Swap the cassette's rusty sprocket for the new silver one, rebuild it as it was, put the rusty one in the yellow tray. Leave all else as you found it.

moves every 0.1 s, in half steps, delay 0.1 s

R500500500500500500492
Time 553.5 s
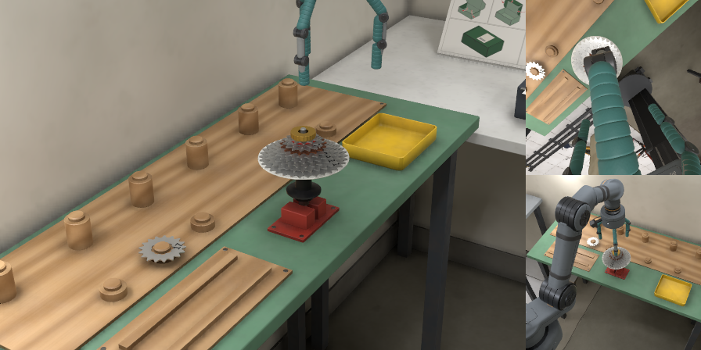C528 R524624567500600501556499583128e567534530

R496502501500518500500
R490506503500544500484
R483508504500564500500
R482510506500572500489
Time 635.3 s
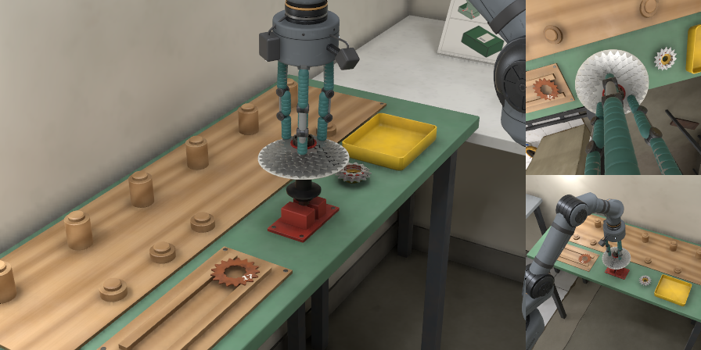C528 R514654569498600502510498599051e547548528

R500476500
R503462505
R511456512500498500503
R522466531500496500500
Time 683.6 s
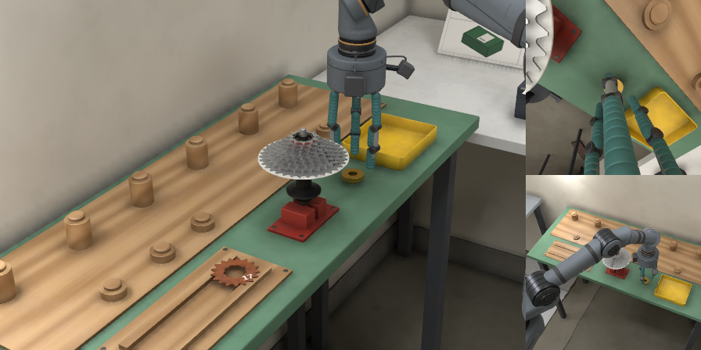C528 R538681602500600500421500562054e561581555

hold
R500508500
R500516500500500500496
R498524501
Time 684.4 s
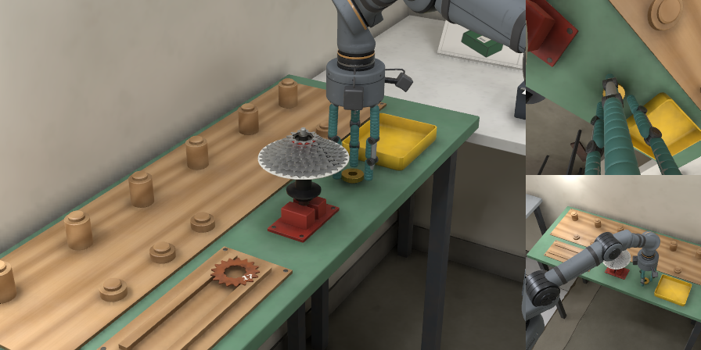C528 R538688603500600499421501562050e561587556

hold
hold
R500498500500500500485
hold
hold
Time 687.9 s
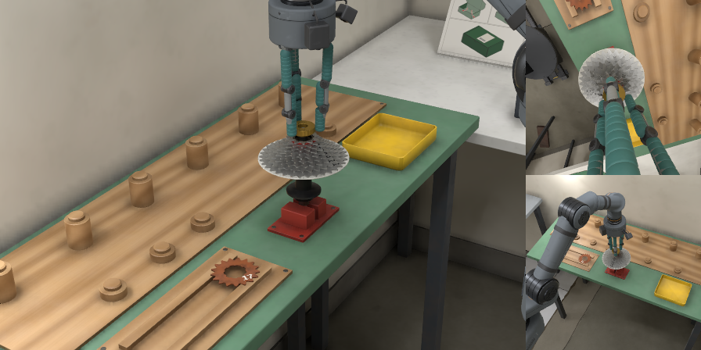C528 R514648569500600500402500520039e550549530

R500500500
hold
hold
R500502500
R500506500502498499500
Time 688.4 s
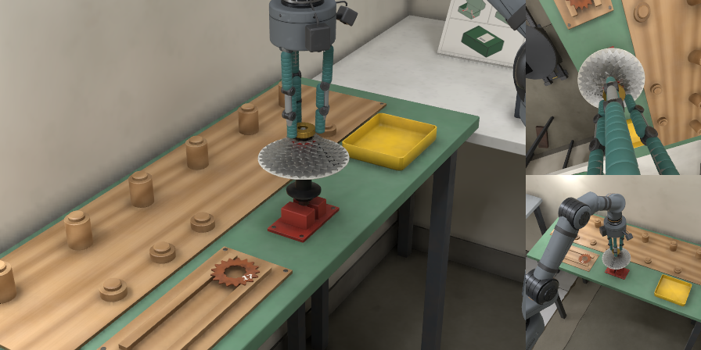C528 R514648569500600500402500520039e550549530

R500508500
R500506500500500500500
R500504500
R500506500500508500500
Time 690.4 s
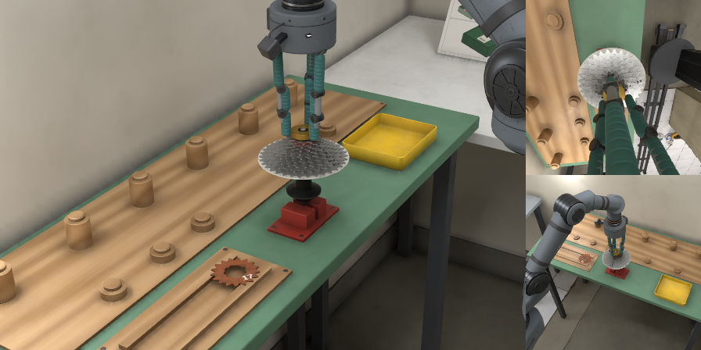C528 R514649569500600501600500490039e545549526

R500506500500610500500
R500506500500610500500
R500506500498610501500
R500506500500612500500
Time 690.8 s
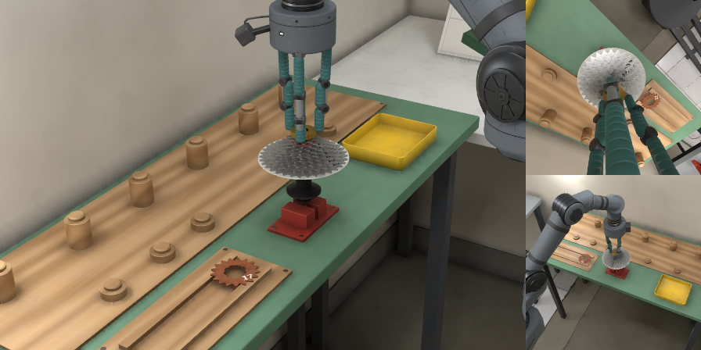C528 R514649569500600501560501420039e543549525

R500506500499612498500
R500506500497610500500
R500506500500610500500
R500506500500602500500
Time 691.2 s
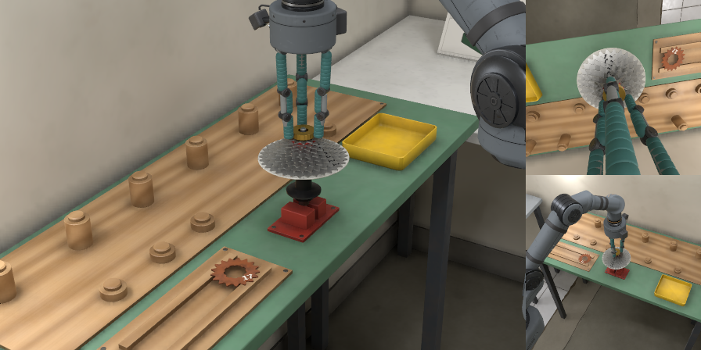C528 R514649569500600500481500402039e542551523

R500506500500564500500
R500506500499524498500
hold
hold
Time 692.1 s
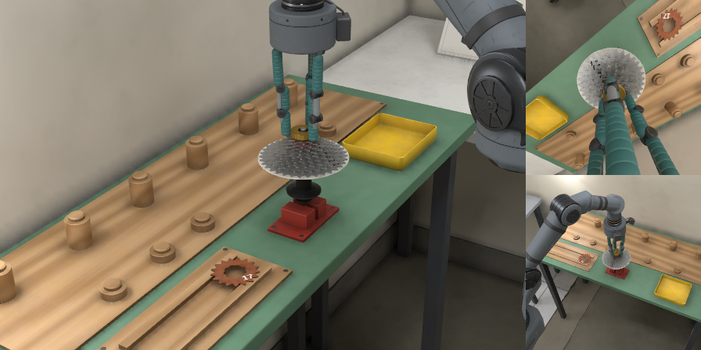C528 R514650569500600500454500411039e542551523

R498500501500500500507
hold
hold
R502502499500498500500
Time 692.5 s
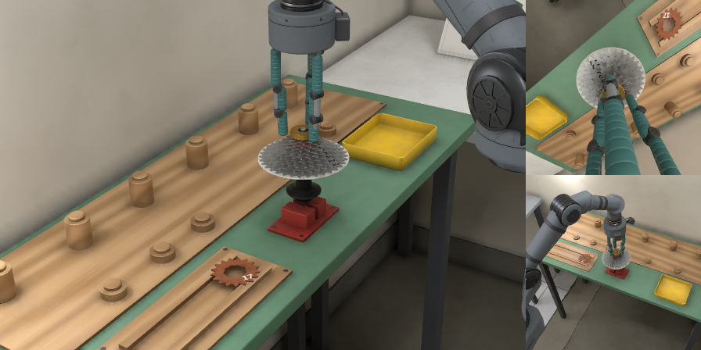C528 R514649569500600500454500411046e542551523

R502502499500464500500
R500504500500418500500
R500504500500396500500
R502502499500392500500
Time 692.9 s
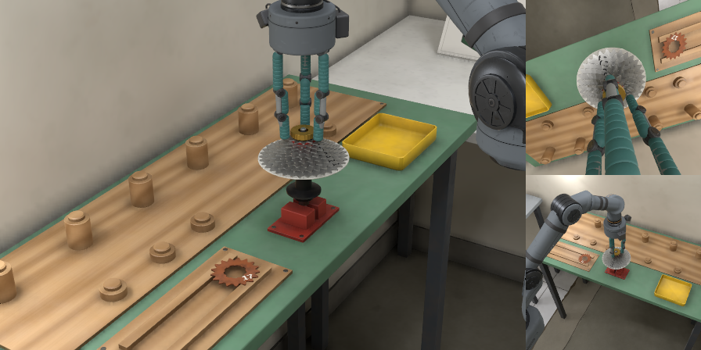C528 R514650569500600500503500400046e542551524

R500498500500390500500
R500498500500390500500
R500500500500390500500
R500500500498392501500
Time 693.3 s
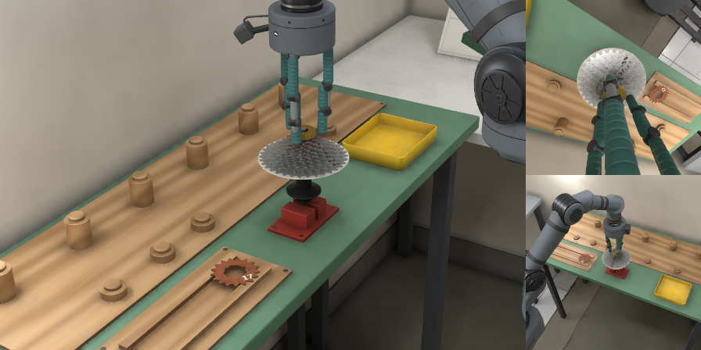C528 R514650569501600501576500435046e543549525

R500500500498392501500
R500500500500390500500
R500500500500390500500
R500500500500392500500
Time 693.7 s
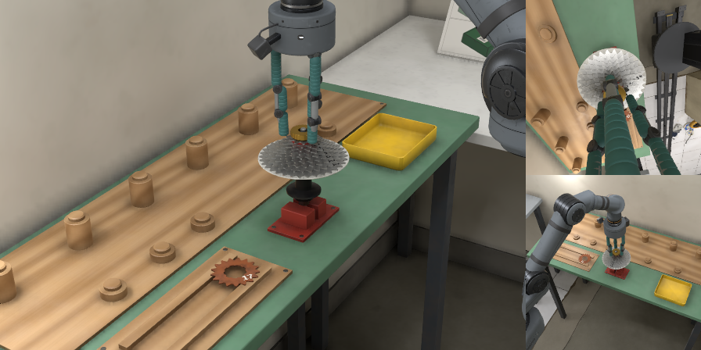C528 R514650569501600500600499503046e544549526

R501500502498392501500
R500498500498390501500
R500498500500392500500
R500500500500392500500
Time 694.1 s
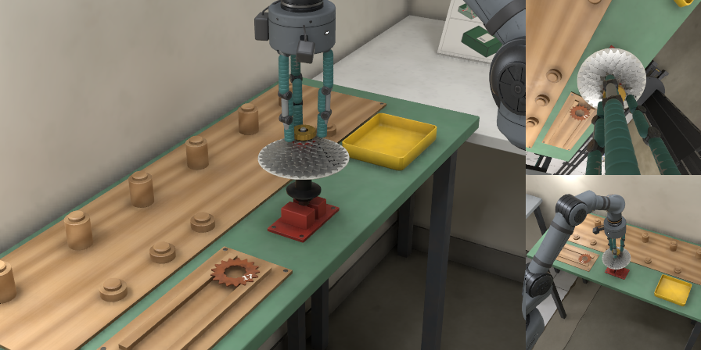C528 R514650569500600500558499582046e546548528

R500500500500390500500
R500500500498390501500
R500500500498390501500
R500500500500392500500
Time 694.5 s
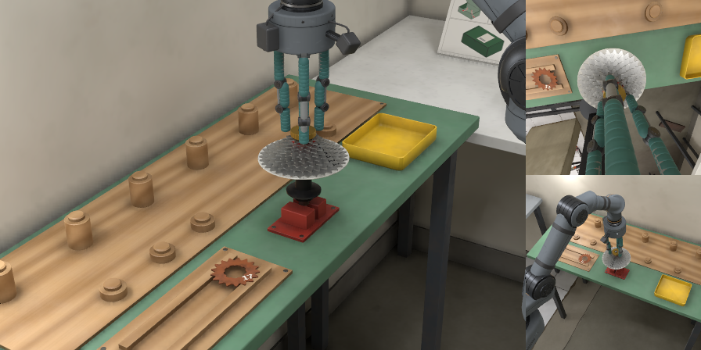C528 R514650569500600500488500599046e548549529

R500500500501392502500
R500500500500392500500
R503498500500390500500
R500500500500394500500
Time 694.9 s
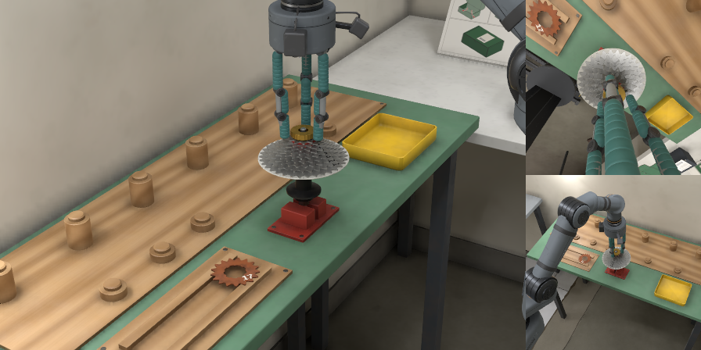C528 R514650569500600500419500558046e549549530

R500500500500428500500
R500500500500472500500
hold
R500500500500500500489
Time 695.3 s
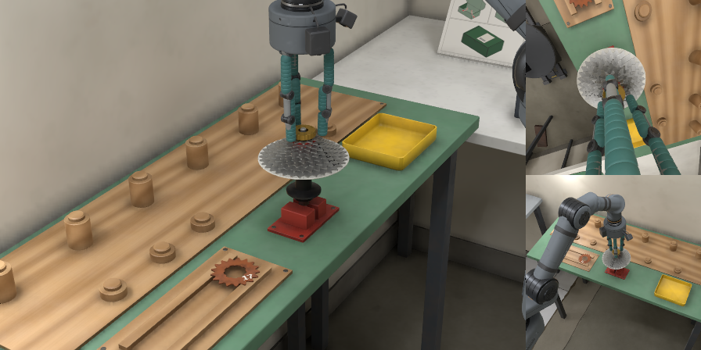C528 R514650569500600500402500519046e550549530

hold
hold
hold
R500500500500504500500
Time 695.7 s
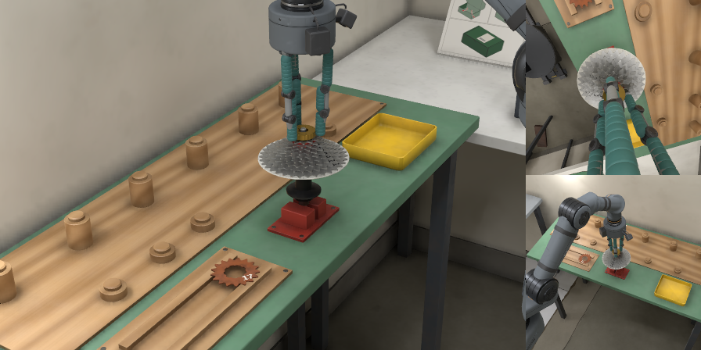C528 R514650569500600500402500519039e550549530

R500500500500538500495
R500500500500582500500
R500500500500604500500
R500500500500608500500
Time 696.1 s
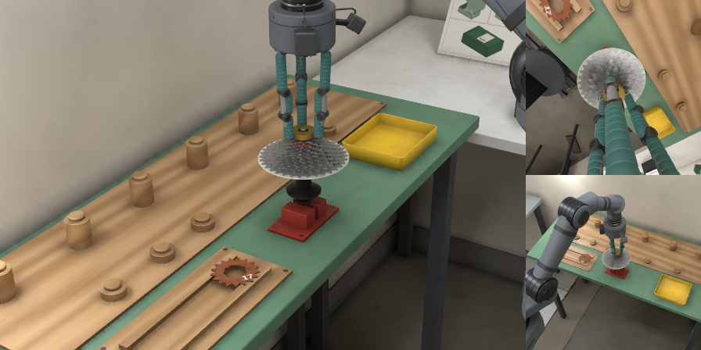C528 R514650569500600500417500557039e549549530

R500500500500608500500
R500500500500610500500
R500500500500610500500
R500500500500610500500
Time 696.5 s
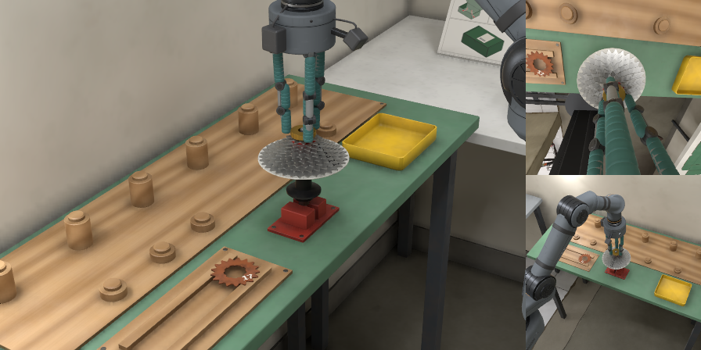C528 R514650569500600501496499600039e548548529

R500502500498610501500
R500502500498610501500
R500502500500610500500
R500502500500608500500
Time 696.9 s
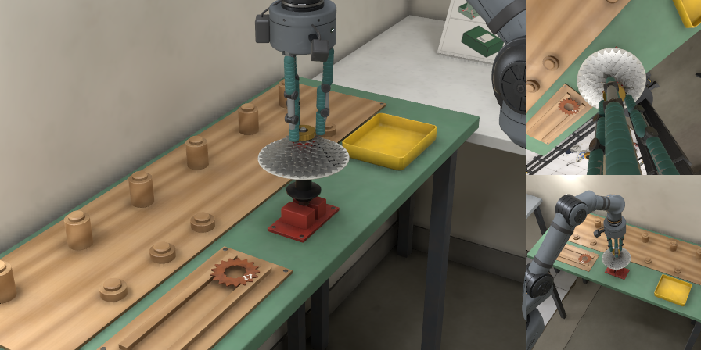C528 R514650569500600500572500570039e546548528

R500502500500608500500
R500502500500608500500
R500502500500610500500
R500502500500610500500
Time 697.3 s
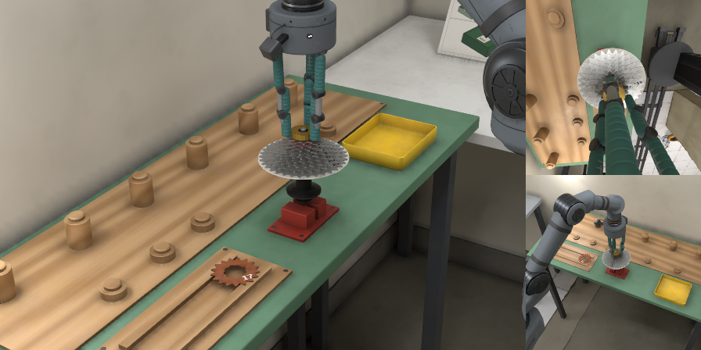C528 R514650569500600501600500494039e545549526

R500502500498608501500
R500502500498608501500
R500502500500610500500
R498502501499610498500
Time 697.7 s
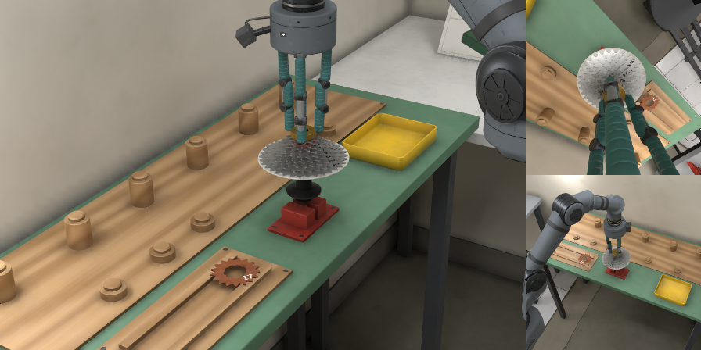C528 R514650569500600501571501429039e544549525

R498502501497610500500
R500502500500608500500
R500502500500608500500
R500502500500606500500
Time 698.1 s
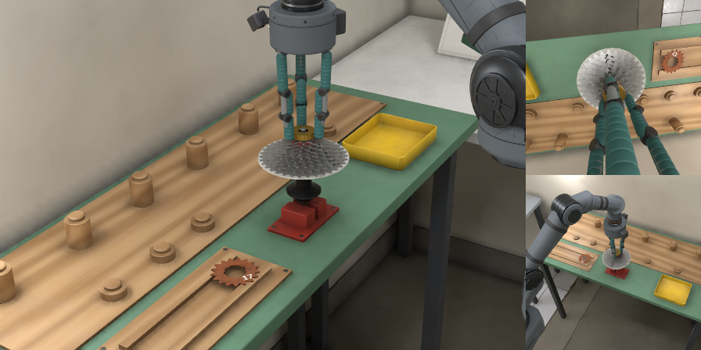C528 R514650569500600500485500401039e542551524

R500502500500572500500
R500500500500528500500
R500500500500506500500
hold
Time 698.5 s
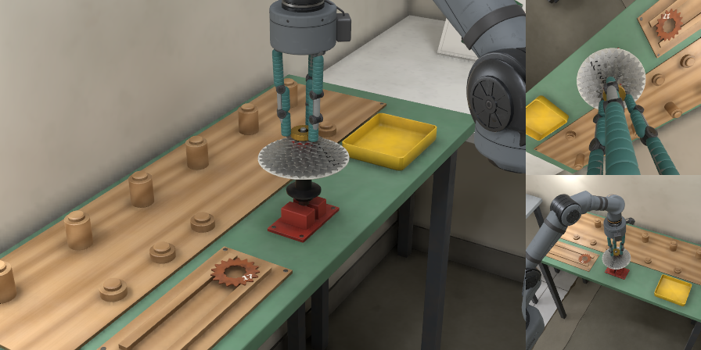C528 R514650569500600500454500411039e542551523

R500500500500500500510
R500500500500500500507
hold
hold
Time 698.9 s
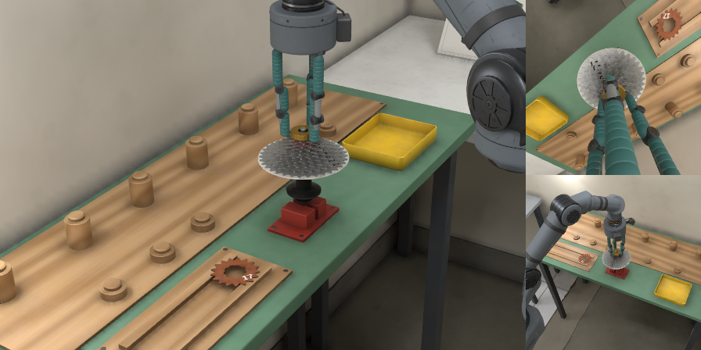C528 R514650569500600500454500411046e542551523

R498500501500496500500
R498500501500462500500
R500500500500420500500
R501500502500396500500
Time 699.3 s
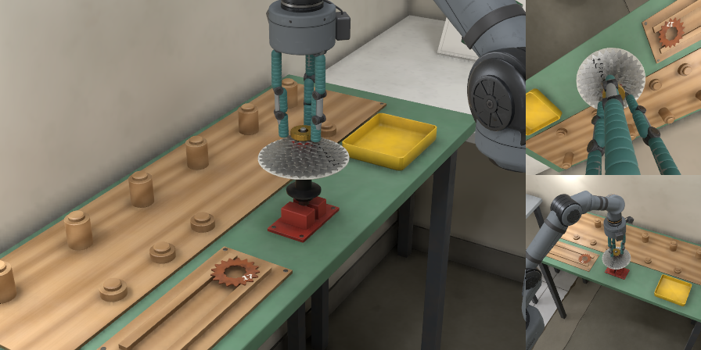C528 R514650569500600500473500404046e542551523

R500500500500390500500
R500500500501390502500
R500500500501392502500
R502500499500392500500
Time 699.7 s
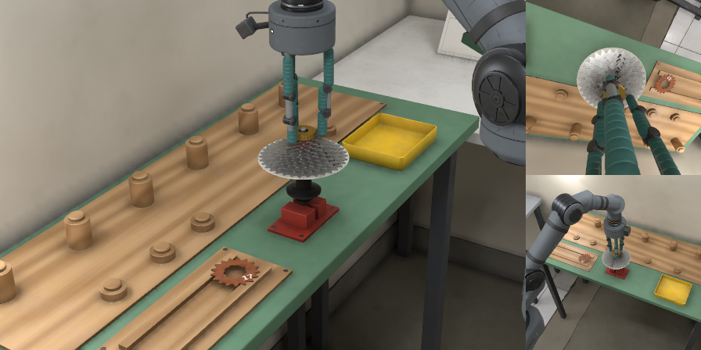C528 R514650569500600501561500421046e543550525

R500500500500390500500
R500500500500392500500
R500500500500390500500
R500500500498390501500
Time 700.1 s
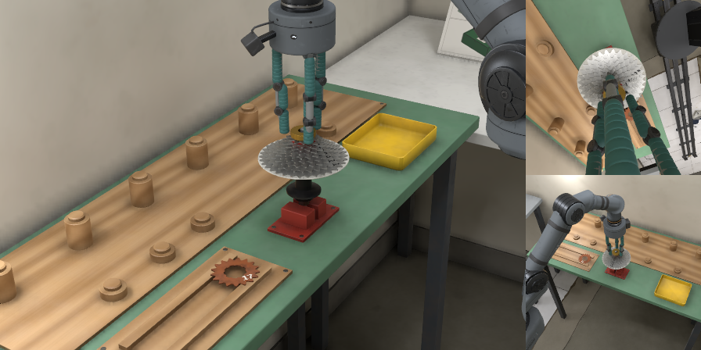C528 R514650569500600501598500481046e544549526

R500500500498390501500
R501500502500392500500
R500500500500392500500
R500500500500390500500
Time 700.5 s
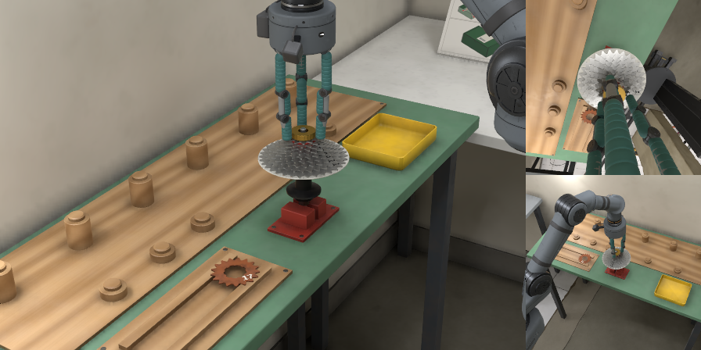C528 R514650569500600500573499568046e546548527

R500500500500390500500
R500500500500392500500
R500500500498392501500
R500500500498392501500
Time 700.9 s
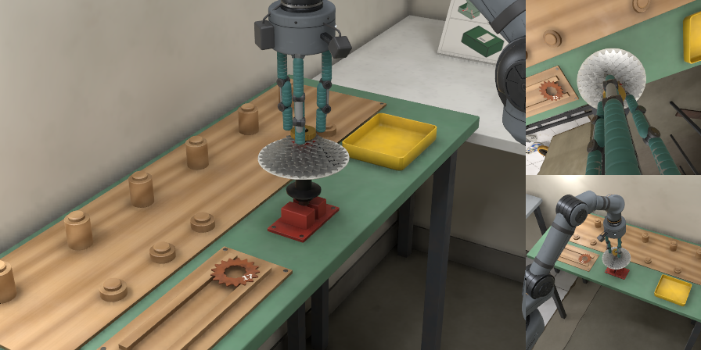C528 R514650569500600500499500600046e547549529

R500500500500392500500
R500500500500392500500
R500500500500390500500
R501500502500390500500
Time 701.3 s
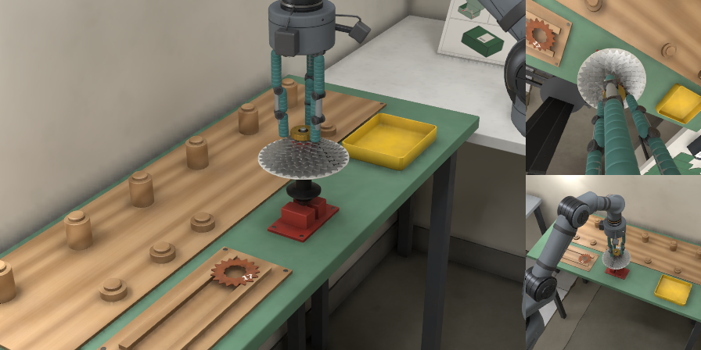C528 R514650569500600500425500566046e549549530

R500500500500394500500
R500502500498428501500
R500502500498472501500
R500500500
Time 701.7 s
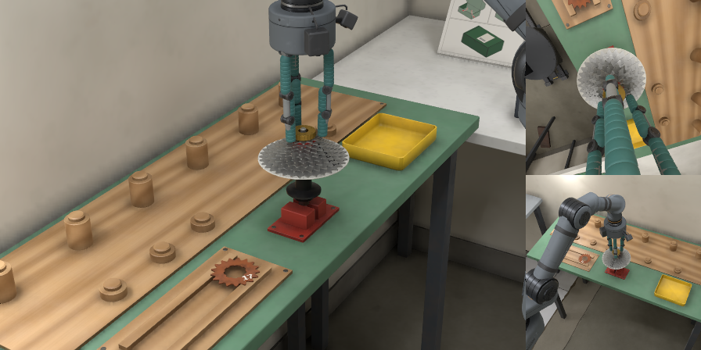C528 R514650569500600500402500519046e550550530

R500498500501500502489
hold
hold
hold
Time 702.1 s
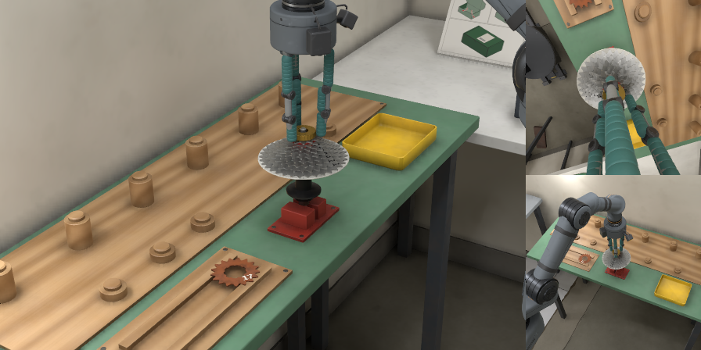C528 R514650569499600500402499519040e550549530

R500502500
hold
R500502500499504498495
R500502500499538498500
